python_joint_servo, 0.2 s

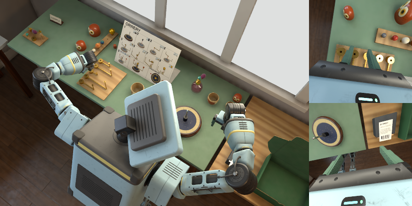R joints -2 133 31 106 127 -79 33, 447 -339 301, -1 0 -100, 0 -100 0, 110. L joints 129 79 -124 97 -115 80 112, 437 611 75, 2 45 -89, 100 -3 0, 40. Torso joints 434. Base. Camera -227 -344 1635, 40 25 -88, 55 -83 2
right.servo_j([-0.037, 2.317, 0.543, 1.844, 2.213, -1.387, 0.578])
right.gripper.move(0.110)
left.servo_j([2.259, 1.374, -2.160, 1.688, -2.011, 1.398, 1.954])
left.gripper.move(0.040)
torso.move(0.434)
base.move(0.000, 0.000, 0.000)

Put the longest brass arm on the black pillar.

left.servo_j([2.233, 1.380, -2.167, 1.714, -2.029, 1.380, 1.987])
